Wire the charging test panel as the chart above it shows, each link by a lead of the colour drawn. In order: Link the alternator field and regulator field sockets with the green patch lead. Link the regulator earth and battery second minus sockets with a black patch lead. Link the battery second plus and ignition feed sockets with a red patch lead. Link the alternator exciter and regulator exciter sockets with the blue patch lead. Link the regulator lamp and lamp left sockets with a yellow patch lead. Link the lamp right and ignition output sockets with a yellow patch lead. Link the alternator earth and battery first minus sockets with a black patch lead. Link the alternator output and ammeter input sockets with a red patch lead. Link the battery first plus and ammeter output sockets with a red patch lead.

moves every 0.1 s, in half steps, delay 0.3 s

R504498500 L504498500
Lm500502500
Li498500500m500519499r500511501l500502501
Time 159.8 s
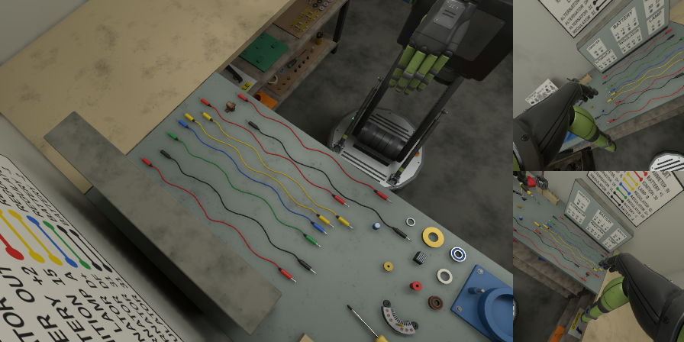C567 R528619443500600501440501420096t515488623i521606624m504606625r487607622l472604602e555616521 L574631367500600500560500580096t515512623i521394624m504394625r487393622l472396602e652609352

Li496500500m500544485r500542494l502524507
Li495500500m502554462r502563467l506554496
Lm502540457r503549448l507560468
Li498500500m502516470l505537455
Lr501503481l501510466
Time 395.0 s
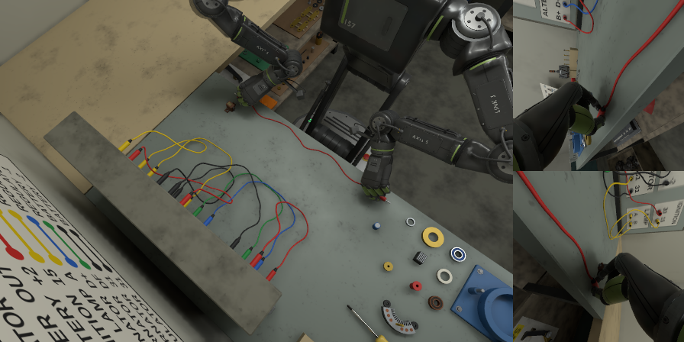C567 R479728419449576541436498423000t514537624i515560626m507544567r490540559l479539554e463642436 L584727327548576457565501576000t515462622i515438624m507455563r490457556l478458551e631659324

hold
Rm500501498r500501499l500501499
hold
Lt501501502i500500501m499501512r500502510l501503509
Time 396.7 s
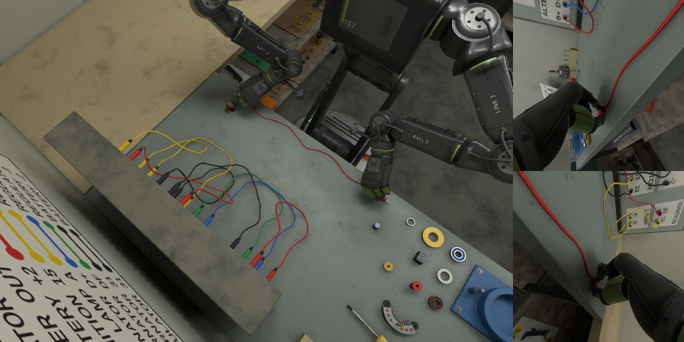C567 R479728419449576541436498423000t514537624i515560626m507545562r489542556l478541551e463642436 L583727327548577457565501576000t514461624i515438625m506456571r490460563l479461557e631659324

R502498508t501510497i503483494 L504494504t502490497i502511497m500500497l500500498
R504484508t500511496i503482493 L504478506i502512497m500500497r500499498l500499498e502486498
R508460506500500498500t501512496i503483494 L502458508t501492497i501510497m500500497r500499498e500476496
R512448505t501510497i502489496 L501448512t501495498i500505498m500500497l500499499
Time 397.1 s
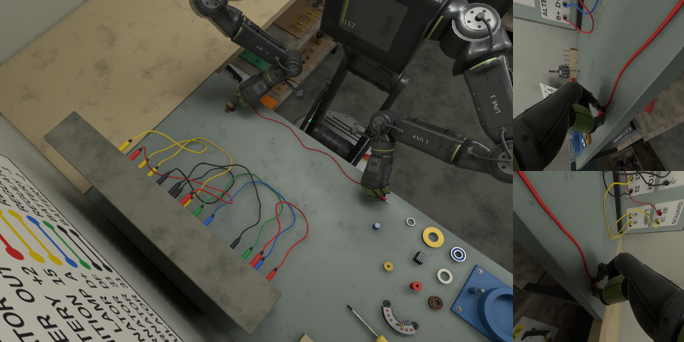C567 R479727419450576541436499423000t514537624i515560626m507545562r490543556l478541551e463642436 L584727327548577458566501576000t514461623i515438625m506456567r490460559l479461553e631659324

R508464502t501507498i501493498m500500501 L501464510t501496499i500503499m500500499r499498499
Rm500500502r500500501l501500501 L502486504m500500501r499499500l500499500
Rr500499501 Lr500499501
Rm499499502r500499501 Li501505499r500500501l500500501
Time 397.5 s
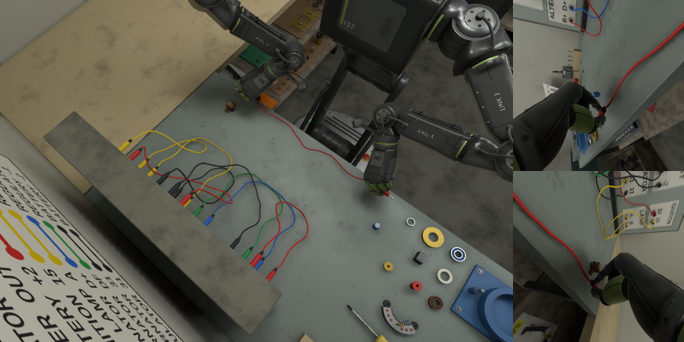C567 R481720420451577541436500423001t514535624i516558626m507545562r490543556l478541551e462637438 L584719329548577458566500575000t515462624i515439625m506456563r490459557l479459552e632655323

R500494502 L498494500m500500501
R498466496e502468506 L492470498
R495438488e501442516 L486442493
R489416479 L479420489
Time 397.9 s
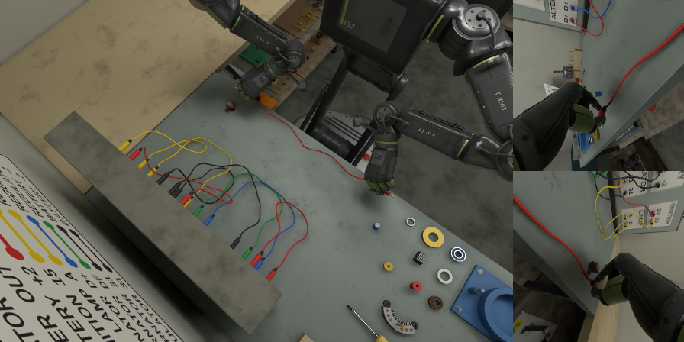C567 R481719419451577541436500423001t514535624i516558626m506544565r490542557l479541552e462636439 L584718329549577458566500576000t515462624i516438625m506456564r490458558l478459552e632655323

R487404471 L473408485
R488404463500496500500 L463406482498506498500
R486408455502488500500e512434537 L455412480498512498500e490448499
R487420447504478496500e514442539 L451422479500522500500
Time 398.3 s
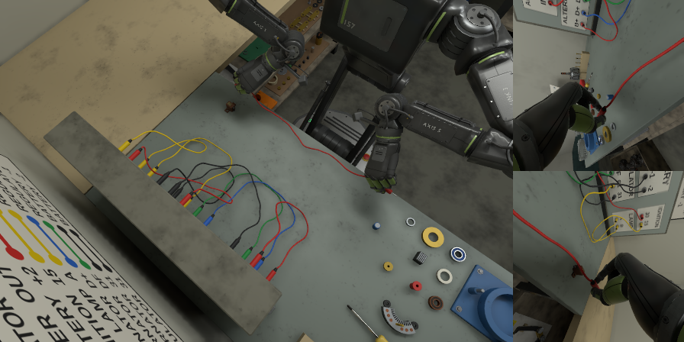C567 R479705415451577541436500423001t514535624i516558626m506544565r490542557l479541552e462626443 L580705326548577458565500576000t515462624i516438625m506456565r490458558l478459553e632649322

R489434441506470494500 L447434479502532500500
R491446439509468490500t502508498r500500501l500500501 L447446481500536500500t500494498i501507498
R491456439511468489500t502509497i502490497 L447456481500534500500t500492498i501508498m500500499l501500499
R491464439511468487500t502511497i502489497m500501499r500501499l500500499 L447464479502534500500t500491497i501509497m500499499r500499499
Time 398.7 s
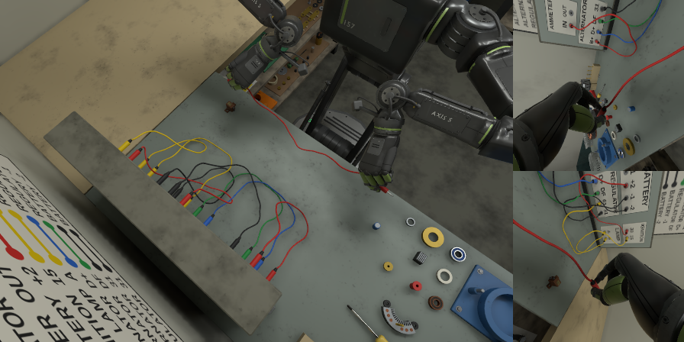C567 R476687404448577537446503416001t514535624i516558626m506544565r490542557l479541552e465612451 L569686321543577453575499566000t515462624i516438625m506456565r490458558l478459553e631638322

R491470439511468485500t502512496i502488496 L447470481502534500500t501490497i501510497m500499499l500499499
R491474439511468483500t502513496i502486495m500501498r500501498 L447472481500534502500t502489496i502512496m500499499r500499499
R493478440509468482500t502514495i502485494e500502494 L445474481500534502500t502488495r500500499
R493480436505468484500t502515495e501504486 L443478481502536502500i502512496
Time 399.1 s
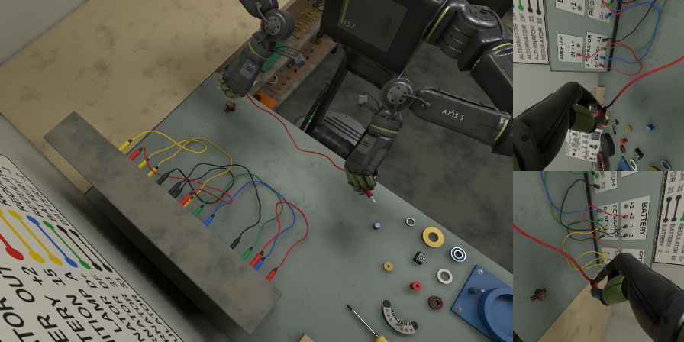C567 R474678390447579530468515406001t514536624i516558626m506544564r490543557l478541552e465608456 L557677316530577444589498545000t514461624i516439625m506455564r490457557l479459552e633634323

R496480432503468486500t502514495i502486495e499510480 L441482483502536500500t501488496
R496484432499468488500e497516478 L439484483502536500500
R496486432494466492500e497518478 L437486483502538502500
R498490432490466495500e497520476 L437488483502538502500
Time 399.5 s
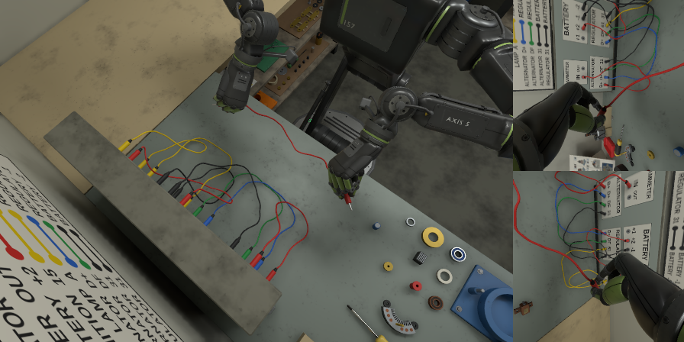C567 R472673375451584523494523403001t514536624i516557626m506545563r490543556l478541551e465608455 L543672311513578439598498519000t515461623i516439625m506455563r490457556l478458551e633633323

R498492432486468499500e497522476 L439490483502536500500
R499492434482468503500 L439492483500536500500
R499494436480468505500 L439496485500536502500
R499498436482470507500 L439498485502534502500e458500498
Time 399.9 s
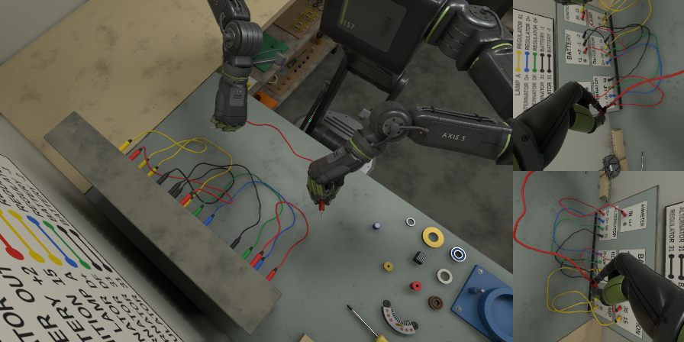C567 R472671358452587507519519404001t514536624i516558626m506545563r490543556l478541551e465611449 L529669306496579438600498491000t514461624i516439625m506455563r490457556l478458551e630632323

R499500436482470509500 L439500483502534500500
R497504436481468511500 L439502483502534500500
R493506434481468511500 L439506481502534500500
R490512431485468509500 L437512475500536500500
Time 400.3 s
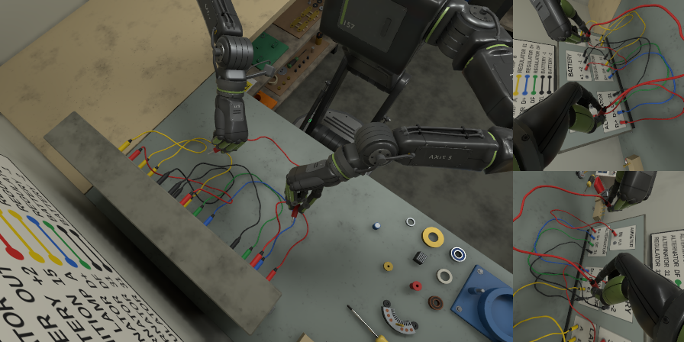C567 R472671342450585484541507409001t514536624i516558626m506545563r490543556l478541551e465617444 L514669302480579442594499466000t514461624i516439625m506455563r490457556l478458551e622632322

R483518433490468505500e508550456 L438516469500536502500
R475524439494472504500e512556455 L444524465500530502500
R471526448496480504500e516556453 L454528464500522502500
R474526465498490502500e518544461 L468526468
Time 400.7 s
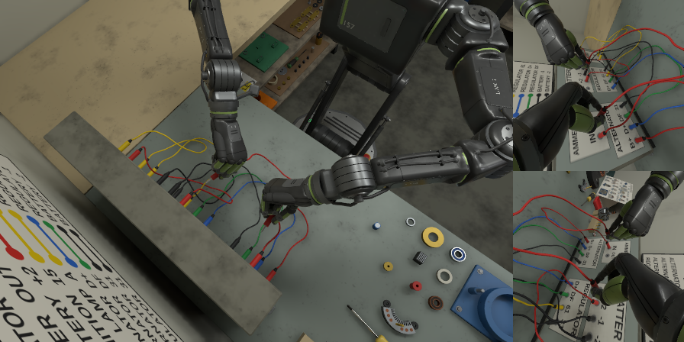C567 R470673325451578462562501421001t514536624i516558626m506545563r490543556l478541551e465625437 L500671296466580450582499443000t514461624i516439625m506455563r490457556l478458551e608637322

R479520479 L479518477498504500500
R488510491t502512496i502488496 L491510487t502490497i501510497l500500499
R494502498t501508498i501492498 L496502496t502494498i501506498
Rt501507498i501493498m500500501 Lt502496499i501505499m500501501l501500500
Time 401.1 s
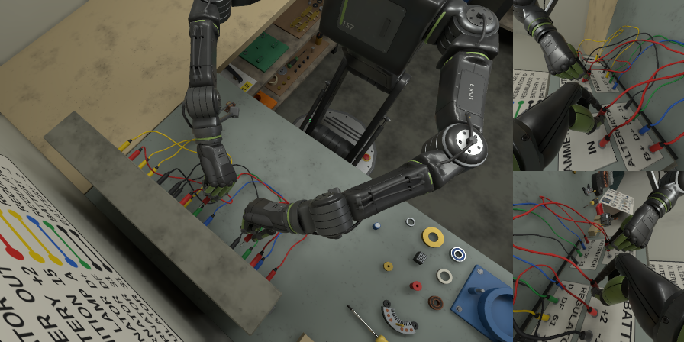C567 R463679314455577455571500429001t514536624i516558626m506545563r490543556l478541551e469635427 L490677288459580456574500432000t514461624i516439625m506455563r490457556l478458551e592643325

Rm500499502r500499501l501500501 L502498502i500505499r500500501l501501501
Li500505499m500501502l501501502
Rr500499501 Lt500495498r500501502
hold
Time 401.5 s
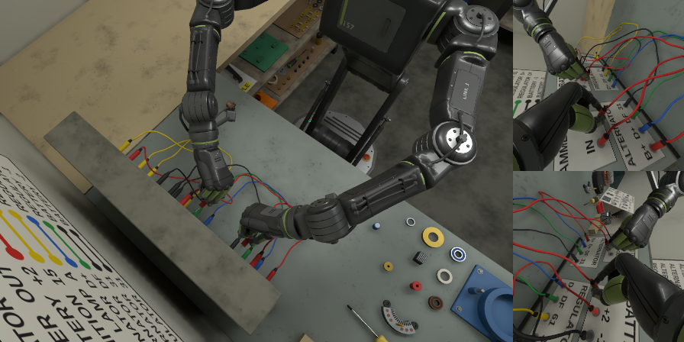C567 R462680313455577455571500429001t514535624i516558626m506545563r490543556l478541551e470637425 L489678286459580456573500432000t515462624i516438625m506455564r490457556l478458551e588644327

hold
R504496504
L504496504
hold
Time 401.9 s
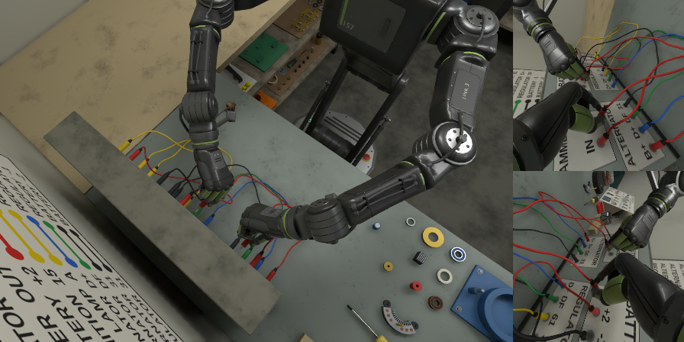C567 R462680313455577455571500429001t514535624i516558626m506544565r490542558l479541552e470637425 L489678286459580455573500432000t515462624i515438625m506456565r490458558l479459553e588644327

hold
hold
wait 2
R500496502500496498500 L502494502504498498500
R498496500502492498500 L502490500506496496500
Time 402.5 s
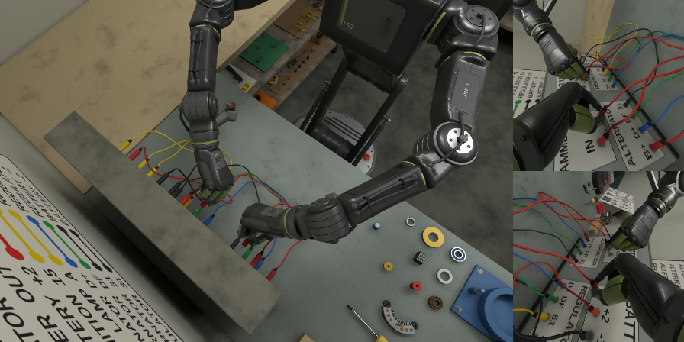C567 R462680313455577455571500429001t514535624i516558626m506544565r490542558l479541552e470637426 L489678286459580455573500432000t515462624i515438625m506456565r490458558l479459553e589644327

R496496500504490498500 L500490502
R496496498504490496500 L502494502500498498500
R496496498 L500498500
R498498496500498500500 L496498498
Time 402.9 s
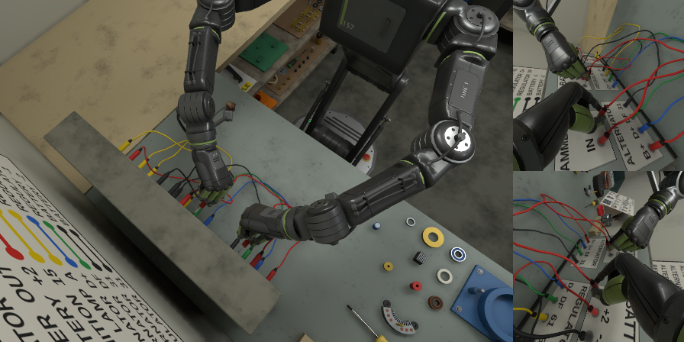C567 R462680312457578454573500432001t514535624i516558626m506544565r490542558l479541552e470638425 L489677286461582457574500433000t515462624i515438625m506456565r490458558l479459553e587644327

R496496498 L496498498
R496498500 L498498498
R498496500 L500498500
L500498502
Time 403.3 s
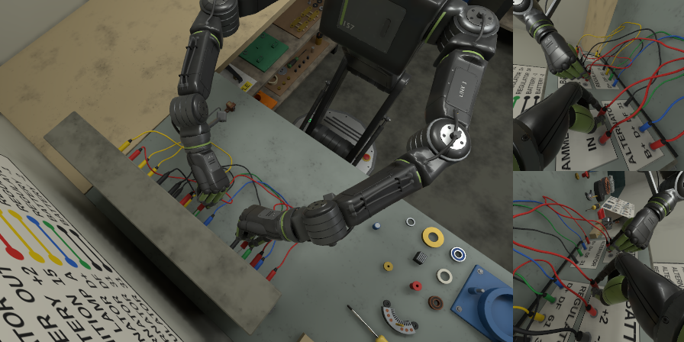C567 R460680311460579453576500435001t514535624i516558626m506544565r490542558l479541552e472640422 L488677285462582457575500434000t515462624i515438625m506456565r490458558l479459553e585643328

hold
hold
hold
R500498502t502508498i502492497m500500501r500500501l500500501 L502496500500502500500t500494498i501507498
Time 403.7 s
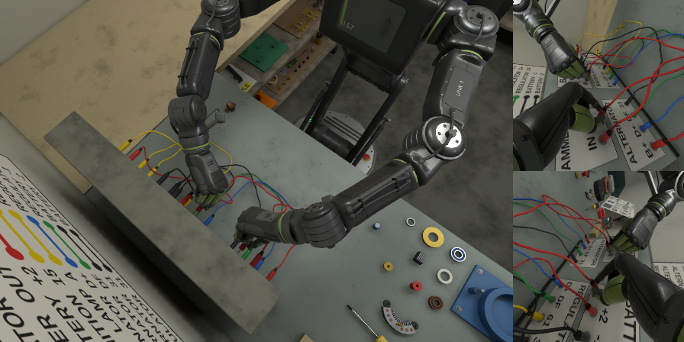C567 R460680310460579453576500435001t514535624i516558626m506544565r490542558l479541552e473641421 L487677284462582457575500434000t515462624i515438625m506456565r490458558l479459553e583643329

R498498498t502509497i502491497r500501500 L500496498502504498500t500493498i501508498r500500499
R496498498i501491497m500500499l500500499 L496496498m500499499r500499499l500500499
R494500498r500501499 L496498498t500491497i502510497r500499498l500499499
R494500496t500509497m500501498r500500499 L496500496t500489496i502511496m500499498
R494500496t500511497i502489497r500500499 Lt499488496i502513496
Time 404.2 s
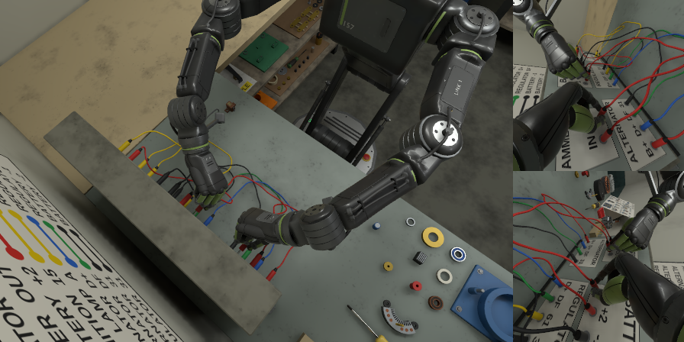C567 R459680310460579453576500435001t515535624i517558626m506544565r490542558l478541553e474641420 L487677283462582458574500433000t515462624i515439625m506456565r490458558l479459553e580642330

R492500498t500513496i502488496 L498500496t499486495i502514495l500500499
R492500498t500515495i502486495 L498500498t500484494i502516494
Rt501516495i502484494r500500499 Li502517494
Rt501518494i503482493 L500498500t500484494
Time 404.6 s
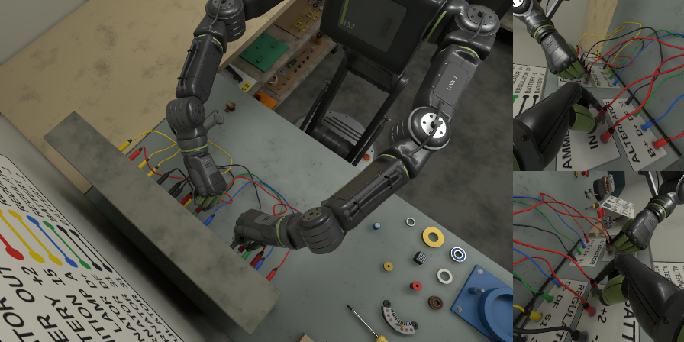C567 R459679309460579453576500435001t516536624i516558626m506545563r490543557l478541551e476641418 L487677283462583459574500432000t515461624i516439625m506455563r490457557l478458552e575642333

Rt501519493
R496500500m500500499l500501500
hold
hold
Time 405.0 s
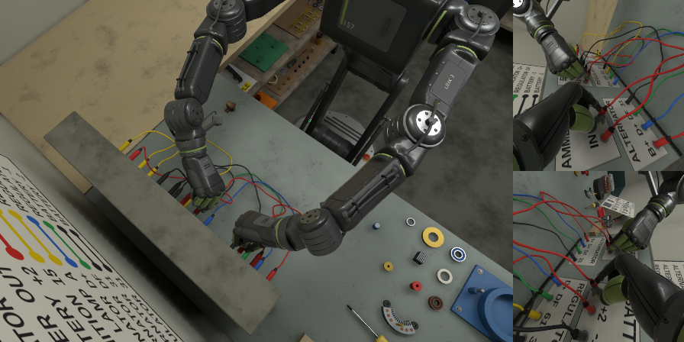C567 R458680309460579453576500435000t515536624i516557626m506545563r490543556l478541551e476641417 L486677282462583459573500432000t515461624i516440625m506455563r490457556l478458551e573641335

hold
R500498502t501515495i503484494 L502498502500498500500t500486495i503514495
R502498504500502500500t500506498i501493498 L504498504t500494498i501506498
R504500508t500499500i500501500 L508498506500498500500t500501500i500499500
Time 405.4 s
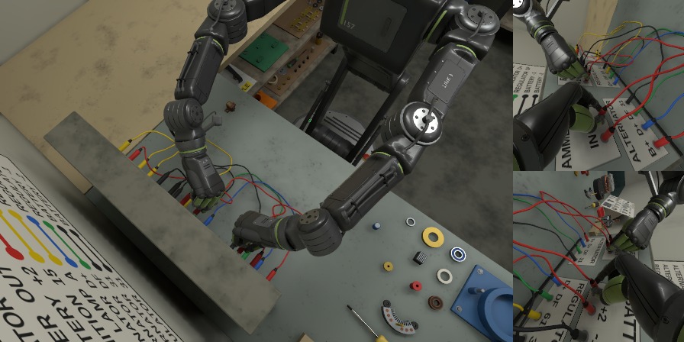C567 R458680308460579453576500435000t515536624i516557626m506545563r490543556l478542551e477642416 L486677282462583459574500432000t515461624i516440625m506455563r490457556l478458551e572641336

R509500515t500497500i499503500 L513500515i499499500
R521500525t501497500i500503500 L523500525t500501500
R526500531t501503500i501495499m500498512r500498510l501497508 L530502536t501497499i501505499m500502511r500503510l501503509
R519498523t501509498i502489497m500498510r500498509 L523500527t502487496i502514496m500502509r500502507l501502507
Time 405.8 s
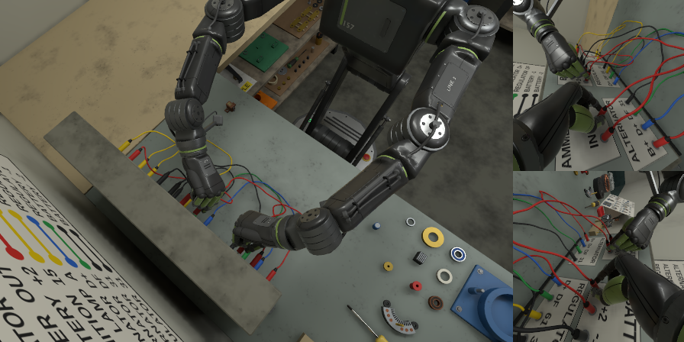C567 R458680309460579454575500434002t514535624i516559626m506545562r490543556l478542551e476641418 L486677282463583458574500433001t515462624i516438625m506455563r490457556l478458551e575642333

Rt501515496i502484495m500500505r500499504l501499504 L507498510t502487496m500500502r500500502l501500502
R498498500t500499500i500501500m500501503r500500503l500500502 L498498500i501509497m500500497r500500497l501499498
R496500498t500502499i500498499m500500501r500500501 L496498498t501490497i502510497m500500497r500500497l501499498
R490498493t500504499i500497499m500500498r500500498l500500498 L493498490m500500497r500500497l500500498
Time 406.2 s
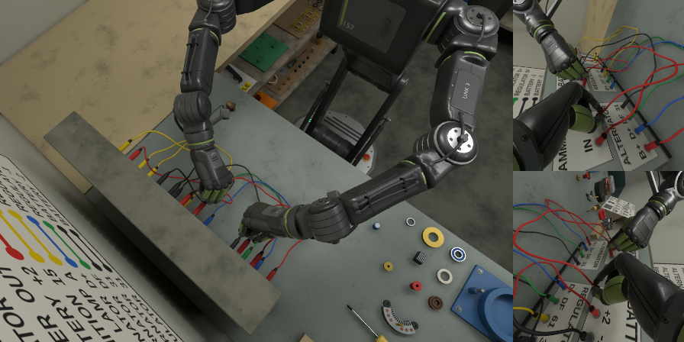C567 R462680313460579454575500434000t515538624i517554625m506543572r490541564l479539558e470640424 L491678287463583458574500433000t515459623i516443624m507457571r490460563l479461557e588644327

R483500487500500500500t501507498i501494498 L487498483t501487495i502513495m500500497l500500498
R477502481t501510497i502491497m500500497 L483500477t501485494i502515494m500500497r499499497l500500498
R471504478t501511496i502491496m500500497r500500497l501501498 L481504473t501484493i502516493m500499498l500499498
R471506480t500512496i501490496m500500497l501501498 L481506475t501483493i502517493m500499498
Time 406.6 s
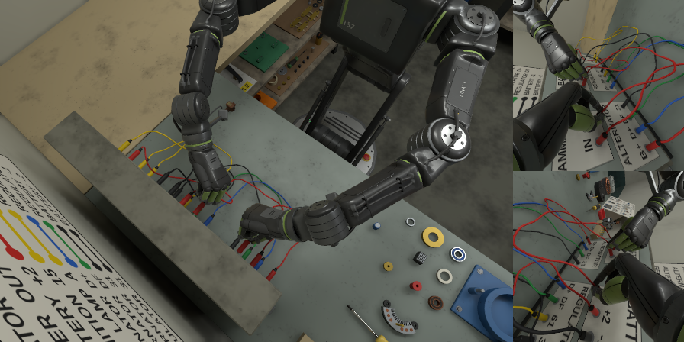C567 R461680312460579454576500435000t516538624i517553624m506544571r490541563l479539557e472641423 L490678286463583459574500433000t516458623i517443625m507456566r490459559l479460554e585644328

R477506485t499510497i500492497m500500497r500500497l501501498 L485506479r500499499l500499499
Rt500514495i501487495m500500497r500500497l500500498 L487504477t501479490i504520491m500499499
R475504485m500500497l500500498 Lt501478489i504521490r500499499
Rt500512495i502488495r499501498l500500498 Lt501479490i504520491r500499499l500500499
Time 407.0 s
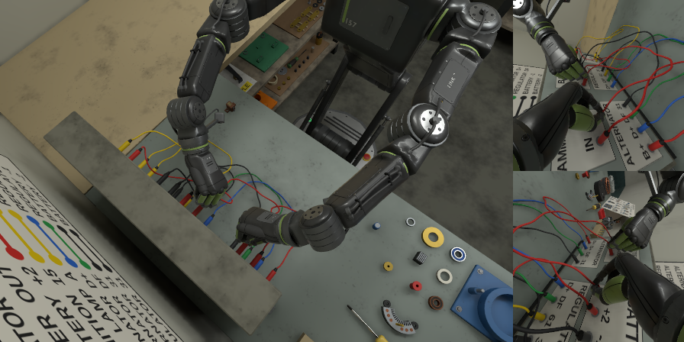C567 R460680311461580454576500435000t517539623i518552624m506544567r490541560l479540554e477643417 L488678285463584460573500432000t517456622i517446623m507456564r490458557l478459552e574643334

R475504485t499510496i501490496m500501498l500501498 Li503519491
Rt499509497i501492497 Lt501480490
Rt498508497i500493497r500501499 Lt500481491i502518492
Lt499482491
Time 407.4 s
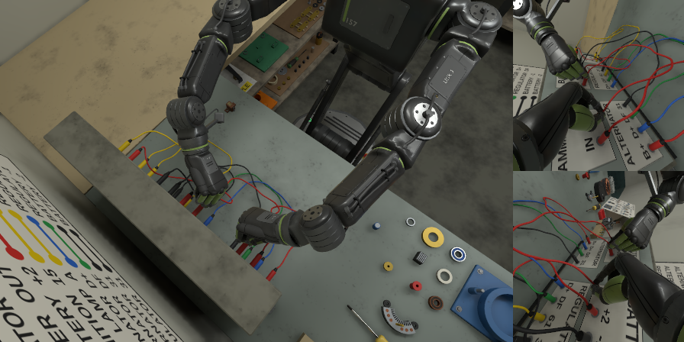C567 R460680310461580454576500435000t518540623i518552624m506544564r490541557l479541552e478643415 L488678284463584460573500432000t518455622i517446623m507455563r490457556l478458551e571642337

Rt498508498 Lt499482492i500517492
R479502489t498505499i500496499m500500501r500500501l500500501 L491504484t497487494i498515493m500501501r500500501l500500501
R488498495t498498500i499504500m500499505r500498503l500500503e483488519 L498500494t496500499i498506498m500501505r500501504l500501503
R500496500t497491501i498510501m500499509r500500505l501498507e477484527 L502498500t496512502i498493502m500503508r500502508l501502507e566508455
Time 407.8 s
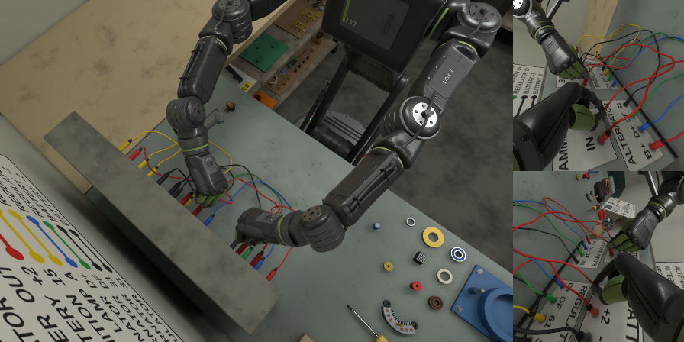C567 R460681310461580454576500436000t518540623i517551624m506545563r490542556l478541551e478643415 L488678284462583459574500432000t521455622i522446624m507455563r490457556l478458551e570642337

R510490509t498490501i498512501m500499506r500499505l500498504e474484531 L510492509t496515502i497490502m500501508r500502505l501501504e556498467
R521474521t498491501i498513502m500500502l500499502 L517478517t496513501i496489502m499500506e547490472
R534464544t499496501i499506501m500500502r500500502l500500502 L528468532498500502500t499507501i497492501m499499504r500500502l500500502
R540452570496500504500t500499500i500501500r500500502 L542458546496500504500t499501500i498497500r500500502l500500502
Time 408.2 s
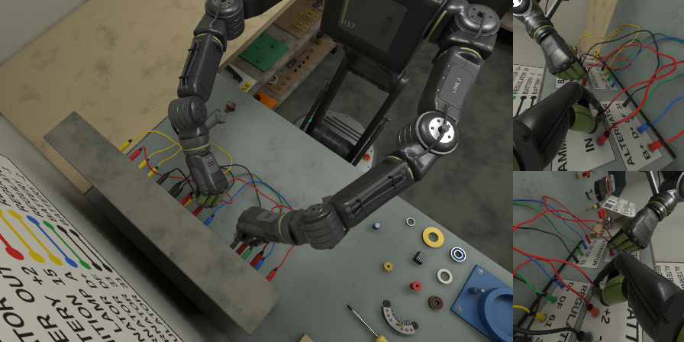C567 R460680311460579454576500435001t516535624i516557624m506544570r490541561l479540556e475641419 L488678284463583458574500433000t517463623i518442624m507457569r490459562l478460556e579643331

R535460590494500506500m500500502r500500502 L551464553494500508500t500499500i500501500r500500502
R525476597489498509500m500500502r500500502l500500501e459470596 L553480553489500511500r500500502l500500501
R511488597487498511500t500491500i500509500r500500502 L554492549485498513500t500509500i500492500e593494485
R497492596487498511500t500484500i500515500 L556496545483498515500t500516500i500485500
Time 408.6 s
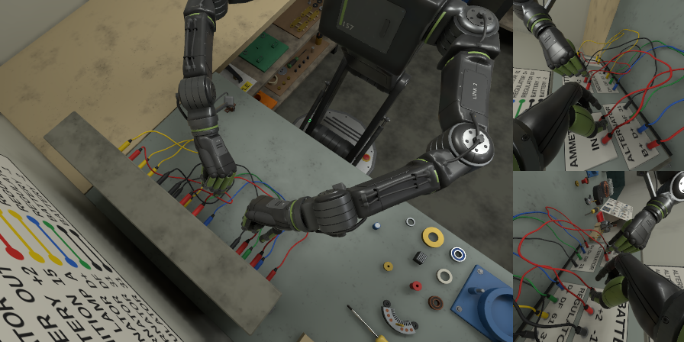C567 R466673321458578453575500434010t515529624i515565625m507544572r490541564l478540558e466634431 L494672291462581457575500433011t515472624i515434626m506456574r490459564l478460558e594641324

R487492597487500511500l501499501e476502607 L558494541483500515500l501501501
R477484595485500513500e484502605 L560486537483500515500
R469482591485498513500e493508604 L562484531485500515500
R461480588487498511500 L561482525485500515500
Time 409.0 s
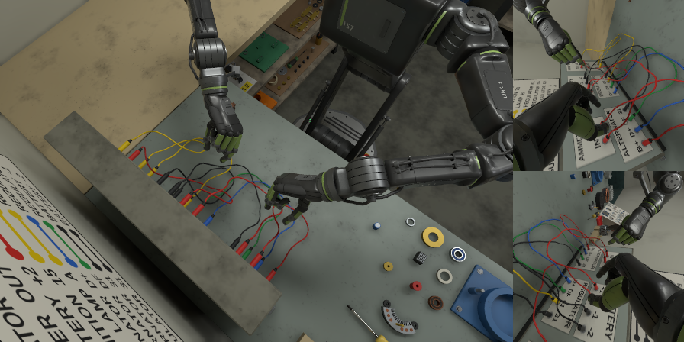C567 R467670342453569445576500435027t515518624i515576625m507544574r490540566l478539559e458630454 L506670301454571447576500435027t515482624i515424626m506456575r490459566l478460559e616640321

R458476582487500511500 L557476519487498513500
R458480570491500510500 L549478513489498509500
R465482556496500506500 L542480508492500506500
R474486541498500502500 L530484504
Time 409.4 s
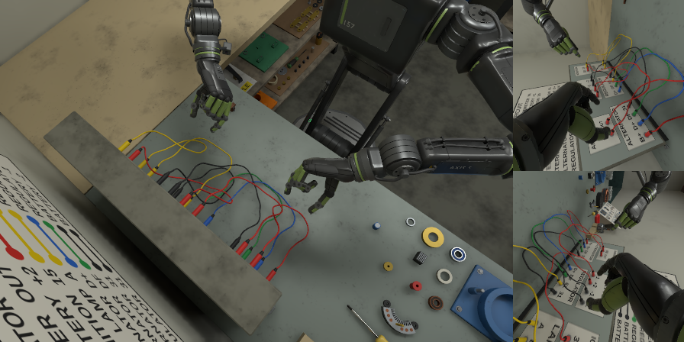C567 R459665362447557437576500435033t515513624i515580625m507544574r490540566l479539560e456632478 L519666307447558438576500435034t515487624i515420626m506456575r490459566l479461560e634639323

R482490529 L520488501500500502500
R489492517500500500500 L512494503
R496494508 L508496502
hold
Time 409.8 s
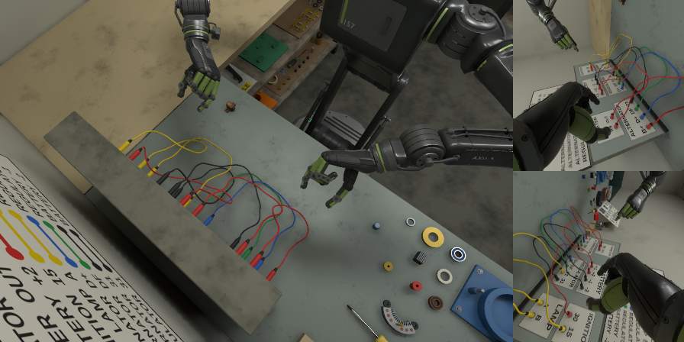C567 R452662373445553435576500435033t515513624i515580625m507544574r490540566l479539560e458635492 L527662308445553435576500435034t515487624i515420626m506456575r490459566l479461560e644640325

hold
hold
R502498502
hold
L502498500
hold
L502500500
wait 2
